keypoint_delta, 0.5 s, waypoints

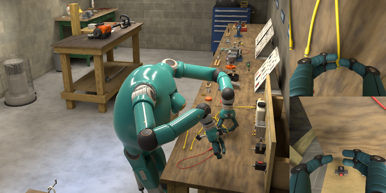R 331 849 1293, 36 90 -22, 33 10 94, 21, tips 0 -20 129, 12 18 130, -12 18 130. L 447 926 1659, 3 100 -4, 100 -3 1, 2, tips 0 11 128, 12 -8 130, -12 -9 130. Base. Camera 954, -1 38 92, 100 3 0

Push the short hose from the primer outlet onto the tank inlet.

R500500501498500495501501503t500500500i500500500m500500500 L504467562549485470563488454t500488493i500510494m500510494 B500500500
